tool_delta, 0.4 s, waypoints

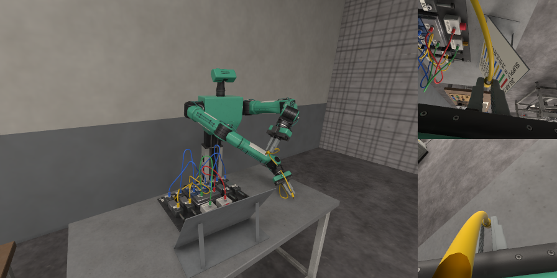R 492 627 1007, 37 63 -68, -92 36 -16, 13. L 308 326 916, -49 81 -32, 50 -4 -86, 12. Base. Camera 706, 0 29 96, 100 -1 0

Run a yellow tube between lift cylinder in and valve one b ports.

R546533373496454506488 L485468509498502549488 B500500500
